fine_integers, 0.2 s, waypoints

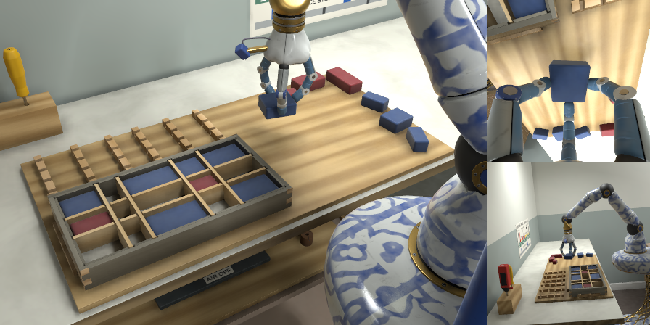R 529 -9 909, 0 -2 -100, 74 -67 1, 50, tips 0 -38 146, 31 21 146, -20 12 143. Base. Camera -208 515 1427, 69 -40 -60, -50 -87 0
52872,-939,90876,28564,12681,-35,4956,0,-3775,14597,3120,2081,14603,-1978,1189,14304,0,0,0

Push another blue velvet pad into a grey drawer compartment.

50912,4886,90920,28388,13218,-125,3468,0,-2563,14281,2124,564,14181,-1925,1160,14290,-21,31,-3
